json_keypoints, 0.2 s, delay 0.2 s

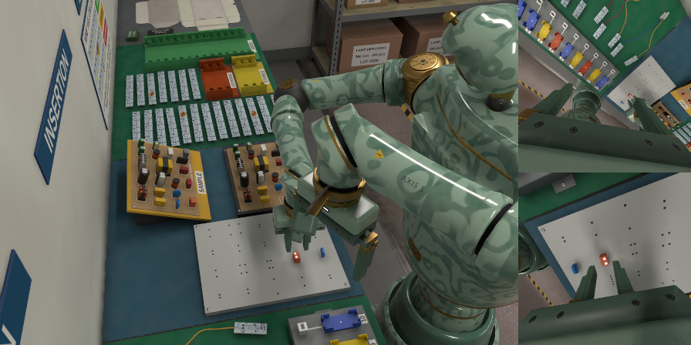R 407 -83 54, -1 0 -100, 100 -8 -1, 30. L 437 165 359, 0 0 -100, 50 -87 0, 110. Base. Camera 627 589 931, -14 -72 -68, -98 20 -1
{"right": {"points": [407.2, -83.3, 173.5, 381.5, -81.3, 53.6, 431.6, -85.5, 53.4]}, "left": {"points": [436.6, 165.6, 478.7, 469.4, 108.9, 358.9, 404.4, 221.5, 358.4]}, "base": [0.0, 0.0, 0.000]}

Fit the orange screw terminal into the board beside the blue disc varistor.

{"right": {"points": [406.8, -82.3, 164.8, 381.5, -81.3, 44.9, 431.7, -81.2, 44.8]}, "left": {"points": [436.5, 165.2, 478.8, 469.3, 108.4, 359.0, 404.3, 221.0, 358.5]}, "base": [-0.1, 0.1, 0.000]}
